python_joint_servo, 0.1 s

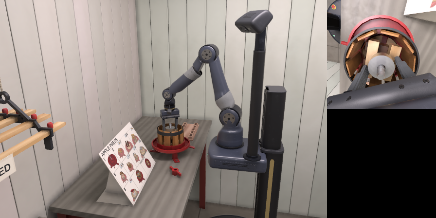R joints 7 26 105 0 50 -127, 426 -51 171, 0 0 -100, 87 50 1, 66. Torso joints 577. Base. Camera 20 1513 817, 26 -92 -31, -96 -26 -3
arm.servo_j([0.128, 0.448, 1.824, 0.000, 0.865, -2.219])
arm.gripper.move(0.066)
torso.move(0.577)
base.move(0.000, 0.000, 0.000)

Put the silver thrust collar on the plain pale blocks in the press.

arm.servo_j([0.127, 0.449, 1.827, 0.001, 0.860, -2.218])
arm.gripper.move(0.073)
